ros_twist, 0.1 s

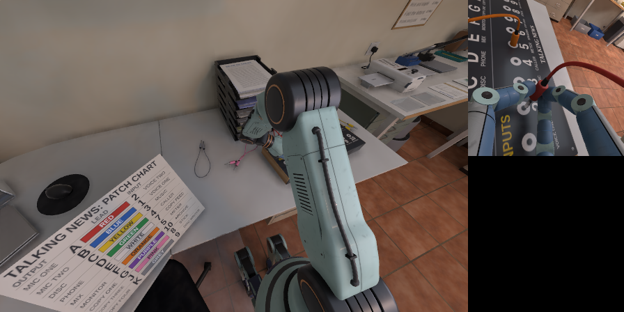R 370 -237 846, -39 -82 -43, -90 43 0, 6, tips 0 -23 146, 4 1 146, -7 1 148. Base. Camera 53 184 1394, 58 -21 -79, -34 -94 0

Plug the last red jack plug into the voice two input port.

twist: {linear: {x: 0.003, y: -0.003, z: -0.015}, angular: {x: 0.00, y: 0.00, z: 0.00}}
gripper: {position: 0.012}
thumb: {thumb_x: 0.000, thumb_y: 0.000, thumb_z: 0.000}
index: {index_x: 0.000, index_y: 0.000, index_z: 0.000}
middle: {middle_x: 0.000, middle_y: 0.000, middle_z: 0.000}
cmd_vel: {linear: {x: 0.000, y: 0.000}, angular: {z: 0.00}}
